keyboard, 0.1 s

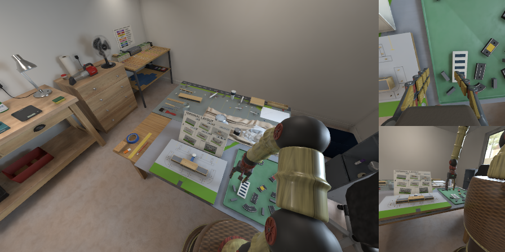R 336 934 370, -1 100 0, 85 1 -52, 71. Base. Camera 1052, 0 73 68, 100 0 0

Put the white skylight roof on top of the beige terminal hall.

> d16 f8 s11
